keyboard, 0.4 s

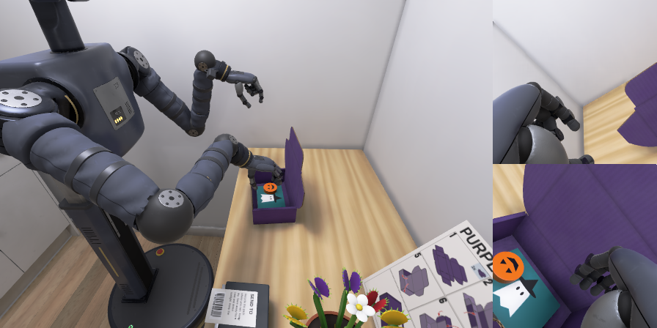R 42 523 629, 14 99 -2, 92 -12 37, 57, tips 15 11 124, 21 83 126, 4 84 125, -12 83 122, -27 85 110. L 17 313 851, 35 94 2, -94 35 -4, 18, tips 15 -23 125, 15 -70 125, 6 -43 74, -10 -40 66, -22 -39 60. Base. Camera 660, -2 57 82, 100 4 0

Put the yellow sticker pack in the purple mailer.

R> a23 r8 s84 k1 e8 l6 x8 thumb 0 2 0 index 0 -1 0 middle 0 -1 0 ring 0 -3 0 little 0 -2 0 L> x1
